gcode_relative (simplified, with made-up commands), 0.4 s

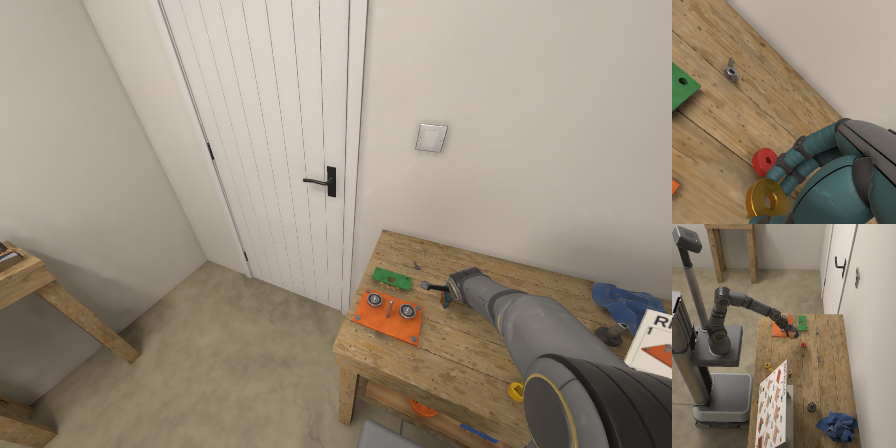R 503 49 80, 0 0 -100, 98 -17 0, 26, tips 13 18 105, 20 56 105, 6 56 105. Base. Camera 20 193 644, 74 31 -60, 39 -92 0

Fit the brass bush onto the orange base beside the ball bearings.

G91 G1 X-37.8 Y76.6 Z25.1 A0.0 B0.0 C0.0 S10.2
